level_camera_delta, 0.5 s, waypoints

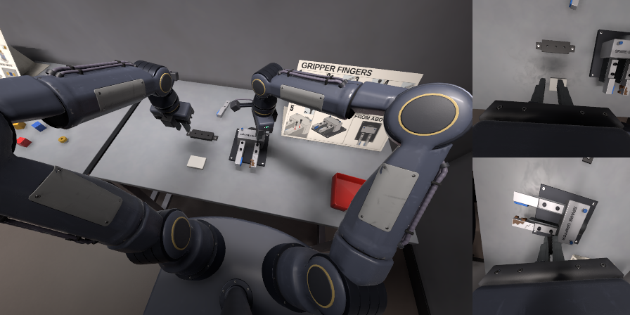R 83 518 414, 0 100 0, -14 0 99, 4. L -184 478 416, 5 98 20, 98 0 -21, 23. Base. Head 13 58. Camera 644, 0 85 52, 100 0 0

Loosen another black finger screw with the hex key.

R500500499500625500496 L500500500500500500500 B500500500
